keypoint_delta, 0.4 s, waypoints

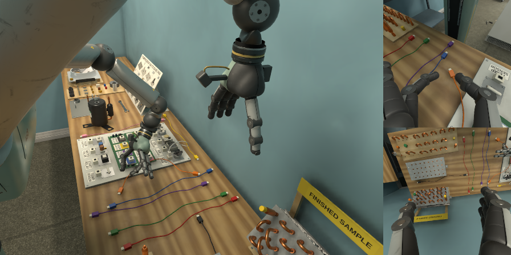R 109 285 468, 0 100 0, -38 0 93, 126, tips 0 -75 145, 23 74 147, 0 74 147, -23 74 147. L -226 709 794, -35 64 -68, -86 7 51, 32, tips 0 26 145, 23 -102 129, 0 -24 146, -23 -102 129. Base. Camera 807, 3 53 85, 100 -5 0

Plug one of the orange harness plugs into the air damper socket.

R500500500500500500500500500 L440537495565497460569498498t500500500i500500500m500500500r500500499 B500500500
